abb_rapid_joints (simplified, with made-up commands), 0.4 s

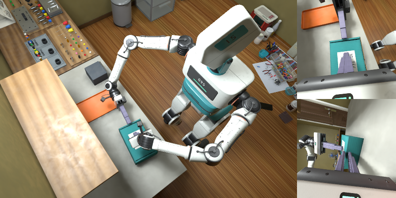R joints 81 49 -126 73 -160 -59 -42, 514 -144 865, 14 97 -21, -3 -21 -98, 13. L joints 88 15 -99 68 -65 61 -52, 529 -51 881, -7 -48 -87, -99 14 0, 0. Torso joints 338. Base. Camera 752 282 2120, -31 -34 -89, -80 60 4
T_ROB_R: MoveAbsJ [81.3,48.6,-125.5,72.6,-159.9,-58.9,-41.6], v10, fine, tool0;
T_ROB_R: g_MoveTo 13.0;
T_ROB_L: MoveAbsJ [88.5,14.7,-98.5,68.4,-65.3,61.3,-52.1], v10, fine, tool0;
T_ROB_L: g_MoveTo 0.0;
Set_torso [337.6];
Set_base [0.0,0.0,0.0];

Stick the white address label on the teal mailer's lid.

T_ROB_R: MoveAbsJ [83.7,54.5,-125.7,79.5,-159.4,-54.3,-41.8], v80, fine, tool0;
T_ROB_L: MoveAbsJ [94.3,16.1,-98.6,70.8,-60.7,64.1,-50.6], v150, fine, tool0;
T_ROB_L: g_MoveTo 40.0;
Set_torso [331.7];
Set_base [0.1,0.0,0.0];
